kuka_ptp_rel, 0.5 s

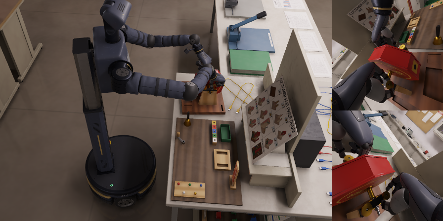R joints 84 19 -103 77 59 -46 49, 646 -14 177, 0 0 -100, 91 41 0, 16, tips 15 25 124, 16 69 125, 7 44 74, -10 40 66, -21 39 60. L joints 45 28 -37 84 60 -72 -22, 610 142 176, 0 0 -100, -62 79 0, 11, tips 15 -27 125, 16 -63 127, 7 -44 74, -9 -40 66, -21 -39 60. Torso joints 754. Base. Camera 45 -1425 1535, 14 67 -73, 98 -18 2

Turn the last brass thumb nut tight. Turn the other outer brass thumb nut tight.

L: PTP_REL {A1 4.53, A2 -1.85, A3 -1.06, A4 -9.71, A5 11.94, A6 -5.18, A7 -23.27}
L: GRIP(0.0)
L: SET_thumb({thumb_x 0.9, thumb_y -15.7, thumb_z -4.0})
L: SET_index({index_x 1.7, index_y 10.7, index_z -4.6})
L: SET_middle({middle_x 0.1, middle_y -0.1, middle_z -5.2})
L: SET_ring({ring_x -0.3, ring_y -0.3, ring_z -5.3})
L: SET_little({little_x 0.7, little_y -0.5, little_z -4.3})
